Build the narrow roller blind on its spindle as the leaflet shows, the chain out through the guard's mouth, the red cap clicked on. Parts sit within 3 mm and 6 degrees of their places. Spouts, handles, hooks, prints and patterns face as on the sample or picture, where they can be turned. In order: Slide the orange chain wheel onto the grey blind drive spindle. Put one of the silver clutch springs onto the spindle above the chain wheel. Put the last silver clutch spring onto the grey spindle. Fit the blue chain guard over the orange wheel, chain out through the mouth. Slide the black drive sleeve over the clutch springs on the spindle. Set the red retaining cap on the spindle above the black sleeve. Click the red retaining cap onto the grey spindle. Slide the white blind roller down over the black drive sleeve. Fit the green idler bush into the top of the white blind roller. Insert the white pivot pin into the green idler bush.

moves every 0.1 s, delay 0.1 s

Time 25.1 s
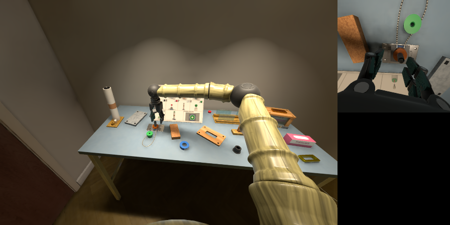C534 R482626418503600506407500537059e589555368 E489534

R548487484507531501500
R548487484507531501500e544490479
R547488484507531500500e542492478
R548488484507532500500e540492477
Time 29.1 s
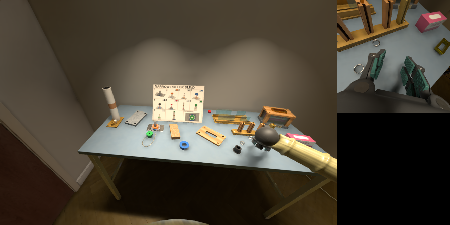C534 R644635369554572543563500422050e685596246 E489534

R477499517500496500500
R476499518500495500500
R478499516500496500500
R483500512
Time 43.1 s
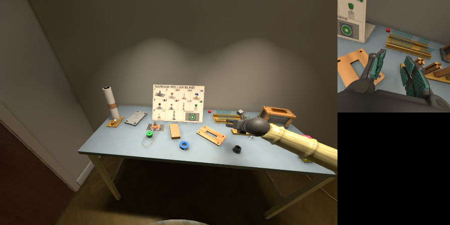C534 R609618395509558581599501489049e684592258 E489534

R551510491503501500500
R551511491
R549513492502500499500
R545516495502500499500
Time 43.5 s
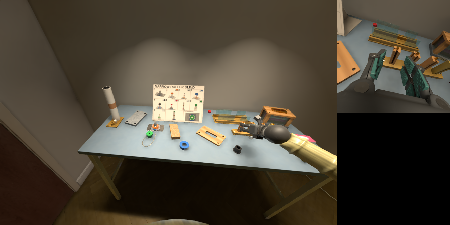C534 R633623391510555583599501488050e684602237 E489534

R533520500502501500500
R518522505
R507517506
R501510504
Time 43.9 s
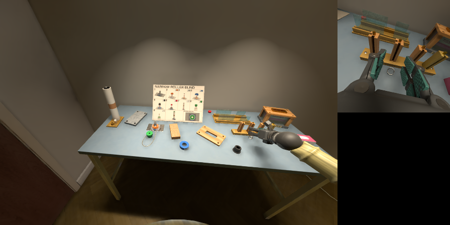C534 R647630391510553584599501487050e682606229 E489534

R499505502
R499502501
hold
hold
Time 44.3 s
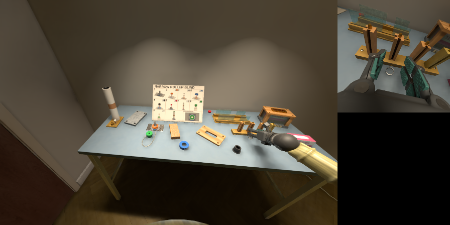C534 R648635392510553584599501487050e682606230 E489534

hold
hold
R499504501
R500508502
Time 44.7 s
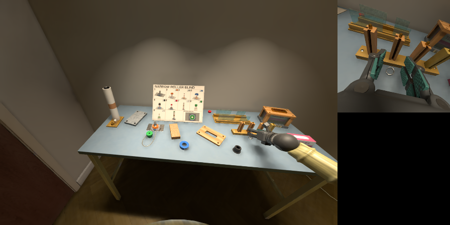C534 R648635392511553584599501487049e682606230 E489534

R500512503
R499514503500500499500
R499511502
R499507501
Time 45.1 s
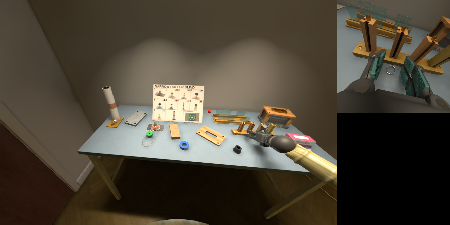C534 R648639393511553584599501487049e682606231 E489534

R499503501
R499501501
R499500500
hold
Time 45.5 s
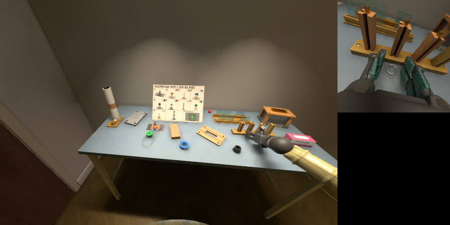C534 R648642394511553584599500487050e682606232 E489534

R499499499500500500467
hold
hold
hold
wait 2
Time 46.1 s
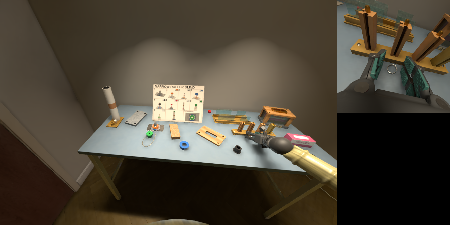C534 R648643394511553584599500487050e682606232 E489534

hold
hold
hold
hold
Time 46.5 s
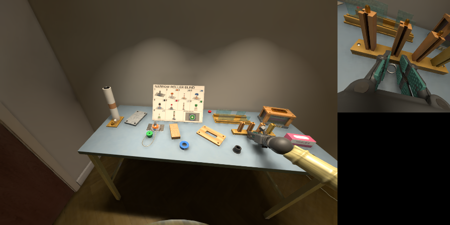C534 R648643394511553584599500487026e682606232 E489534

R499495500
R499488500
R499478500
R496469500
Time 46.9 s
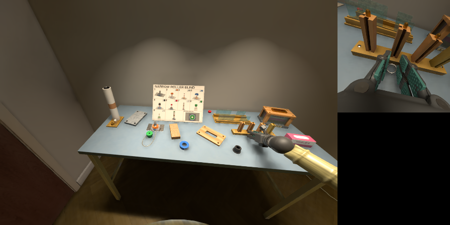C534 R648640394511553584599500487025e682606232 E489534

R485463501
R472463502
R460472504500499500500
R452482504
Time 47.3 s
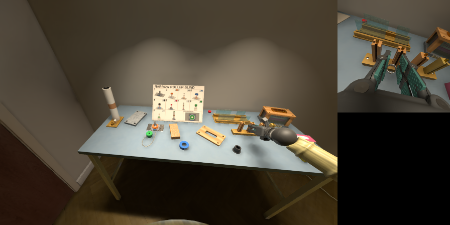C534 R642626394511553584599500487025e683604235 E489534

R449487504
R448488504
R448489504
R449490504
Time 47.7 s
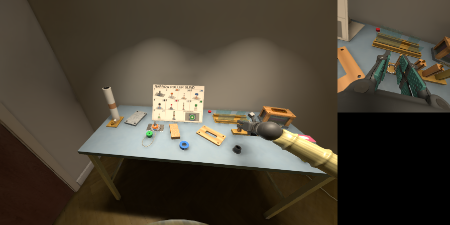C534 R620619396510553584599500488025e684597250 E489534

R450489504
R449489504500499500500
R448489504
R448489504
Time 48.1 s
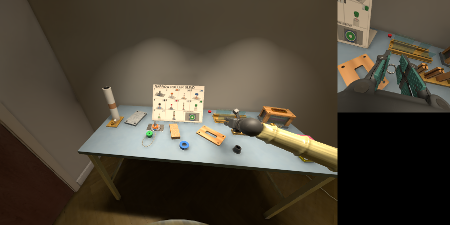C534 R598615398510553584599500488025e683585269 E489534

R449489504499499500500
R449489504
R449488504e474465554
R448488504e472470553
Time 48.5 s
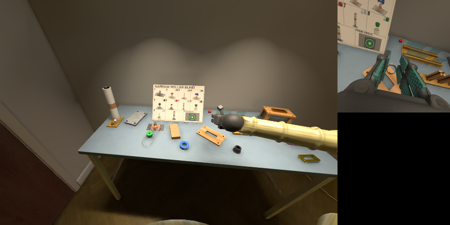C534 R576610399509553584599500489025e676568293 E489534

R448489503e467469552
R449489504
R449490504500499500500
R448491504
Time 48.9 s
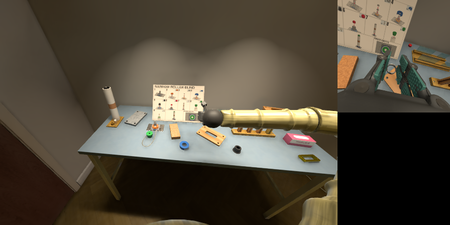C534 R556606401509553584599500489025e661554316 E489534

R448493505
R449494507
R449496507
R449499508500499500500
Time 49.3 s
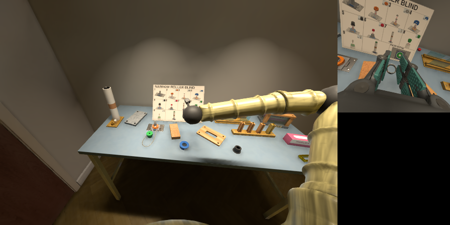C534 R531602403509554584599500490025e641543336 E489534

R449502509e452493533
R450504510
R452509512
R452513513501499500500
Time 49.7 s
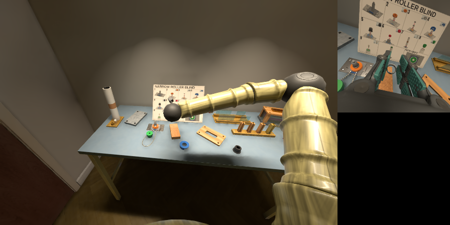C534 R511603407509554584600499490025e619538351 E489534

R454518515
R457521517
R460523517500499501500
R462523515
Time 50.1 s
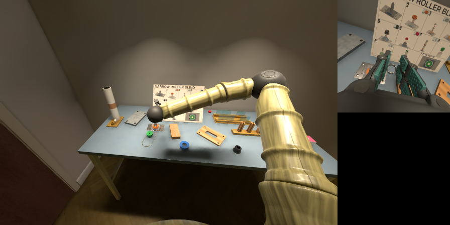C534 R488611414509553584600499490025e597540362 E489534

R472521511
R483520507
R493515504
R498511501
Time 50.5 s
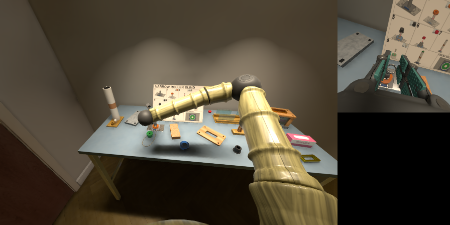C534 R476620419508553584600500491025e584546367 E489534

R500506500
hold
hold
R500500500
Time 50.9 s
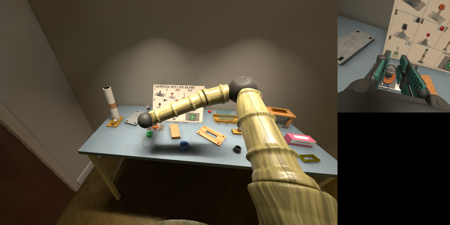C534 R475624419507553584600500491025e583548368 E489534

hold
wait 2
R501503500
R501507501
R501510501
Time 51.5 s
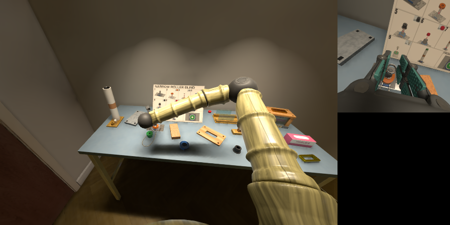C534 R475625420507553584600500491025e583548368 E489534

R500511500
R500512499
R500513500
R500515500
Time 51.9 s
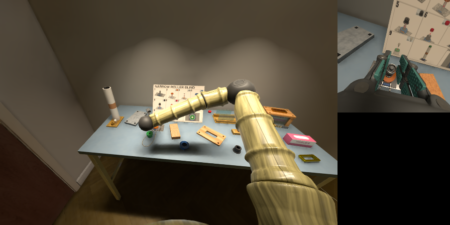C534 R475630420507553584600500491025e582551369 E489534

R500515500
R500514499
R500513500
R500509500
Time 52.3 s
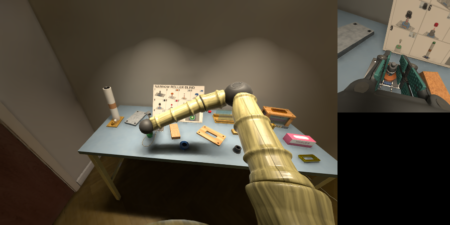C534 R475635420507553585600500491025e581554370 E489534

hold
hold
R500503500
R500501500499500499512
R500500499
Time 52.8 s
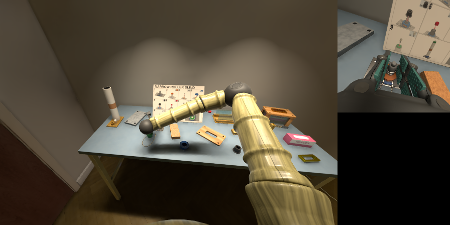C534 R475635420507552585600501491025e581554370 E489534

hold
hold
R500499500
hold
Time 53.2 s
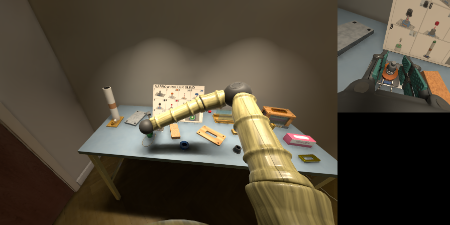C534 R475635420508553584600500491038e581554370 E489534

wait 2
R499494498499499500500
R499488496499498499500
R502478492498497499500
R506471487496495499500
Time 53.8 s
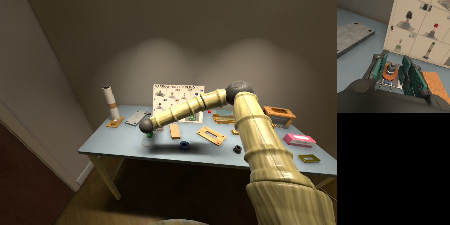C534 R475632419507554584600499493038e581552369 E489534

R516469481494490498500
R526471475493486497500
R535475472493484497500
R539479471492484497500
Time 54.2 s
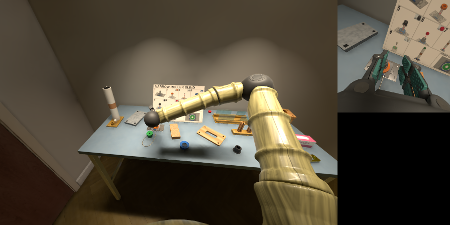C534 R482620411497560580600496507038e597542362 E489534

R540482471492483497500
R541484470492483497500e569497458
R542488469492483496500e566504456
R542494470492482497540
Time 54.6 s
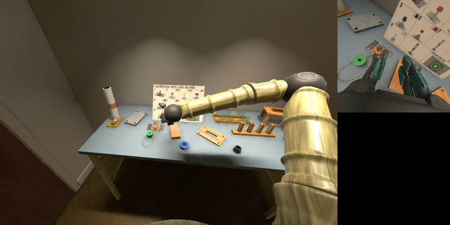C534 R499611398481569570594494532038e626538346 E489534

R541500471494482498540
R540505471497483500540
R539510471498483501529e554526445
R538514472498482502500
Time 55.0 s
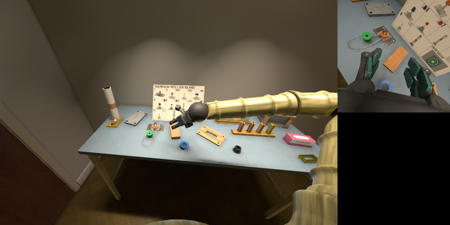C534 R517610385466574557582494557080e653545325 E489534

R537517473498483502500
R538521473498483501500
R536523473499482501500
R534526474499482502500
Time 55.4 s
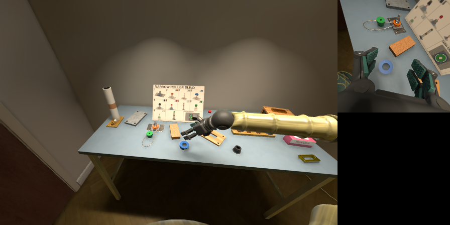C534 R534618373450574545565498576085e673562299 E489534

R525527481498486502500
R512529490499492500500
R502525498499497499500
R497516500
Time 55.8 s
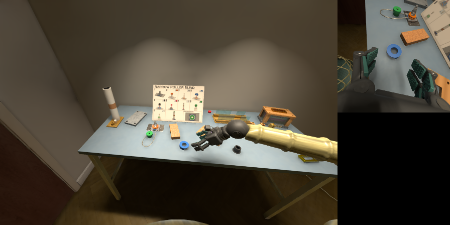C534 R544629365440573533548500588085e680577282 E489534

R497508500
R499504500500500500500
R499502501
hold
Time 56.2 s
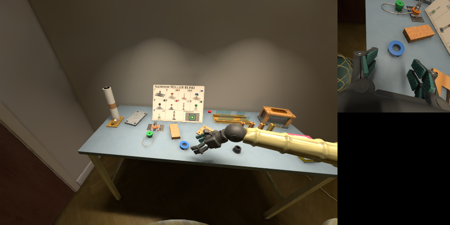C534 R544634365440574532547500588085e680577283 E489534

hold
hold
hold
R496500502
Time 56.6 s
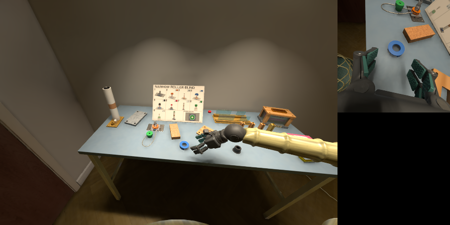C534 R544634365440574532547500588085e680576283 E489534

R490501505
R481502510
R474503515
R469504518
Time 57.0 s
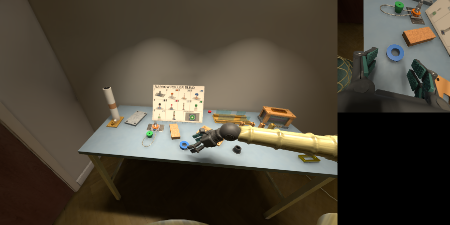C534 R538635368440574532547500588085e677572290 E489534

R468505518
R474510514
R483514509
R492513505
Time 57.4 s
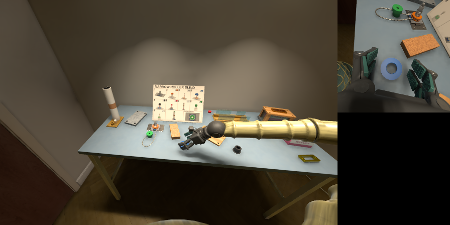C534 R526639375441574531547500588085e667561309 E489534

R498510501
R500505499
R500502499
R499501500
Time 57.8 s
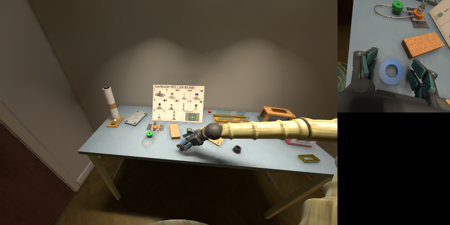C534 R525642376440574532547500588085e665561313 E489534

hold
R500500500
R500500499500500500469
hold
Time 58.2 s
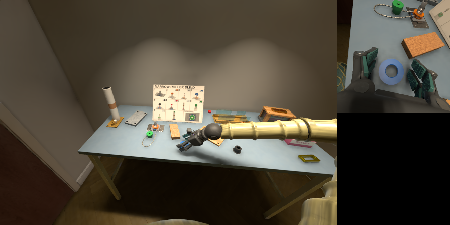C534 R525643376440574532547500588085e665561314 E489534

hold
hold
hold
R500500500500500500491
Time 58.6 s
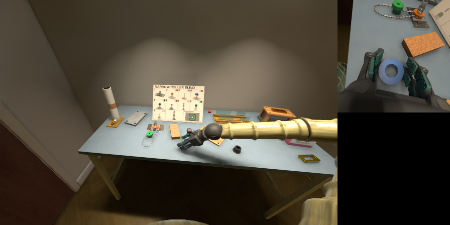C534 R525643376440574532547500588060e665561313 E489534

hold
hold
R499495500
R499488500500501500500
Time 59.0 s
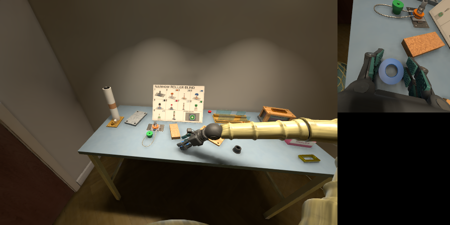C534 R525643376440574532547500588060e665561313 E489534

R499478500
R497468502500502500500
R489465510500506500500
R479468519500510500500
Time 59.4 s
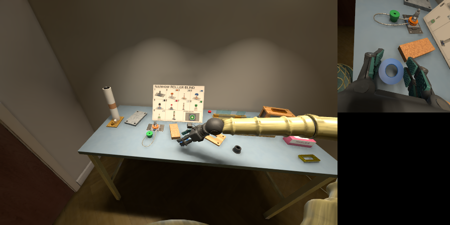C534 R524632377441574534550500587060e665559312 E489534

R469478528500513499500
R463488533500515500500
R461493535501516500500
R462494535501517500500
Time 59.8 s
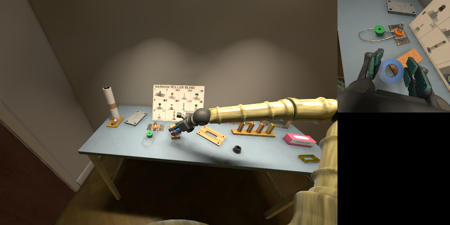C534 R511623389450574544567501575060e653548326 E489534

R461494535501517500500e451492543
R461495535501516500500
R462495535501516500500
R462495535501516500500
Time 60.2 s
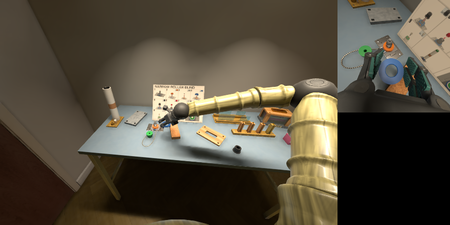C534 R494621405463574556583500556060e630543345 E489534

R463495533501516500500
R466496531501515500500
R473502525500512500500
R482509517500508500500
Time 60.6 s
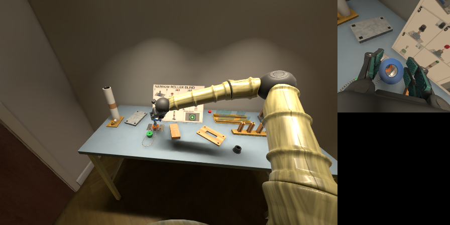C534 R478619419476574563593500536060e606539358 E489534

R491510509501504500500
R497509503
R500507500
R500504500
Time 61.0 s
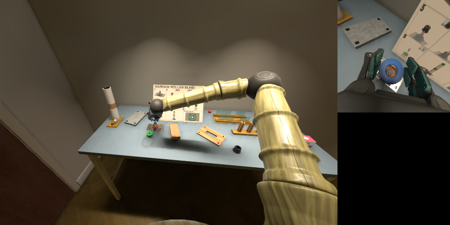C534 R474623423480574565595499530060e597541362 E489534

hold
hold
hold
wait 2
R500504499
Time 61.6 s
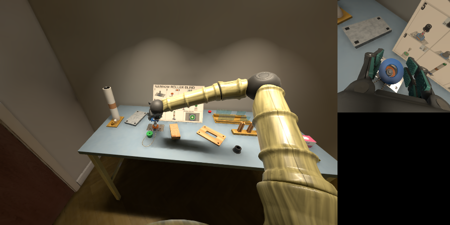C534 R474624423480574565595499530060e597541362 E489534

R500508499500500501500
R500512500
R500513500
R499517500
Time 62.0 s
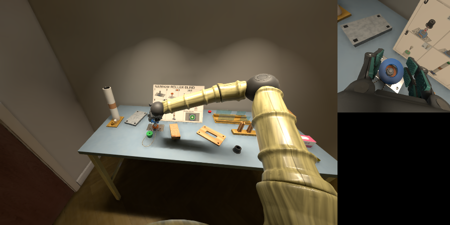C534 R474628423479574564595500530060e597543362 E489534

R499520499
R500521500
R500520500
R500516499
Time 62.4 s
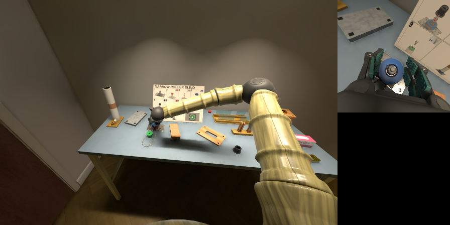C534 R474637423479574564595500530060e596548364 E489534

R500510499
R500506500
R500503500
hold
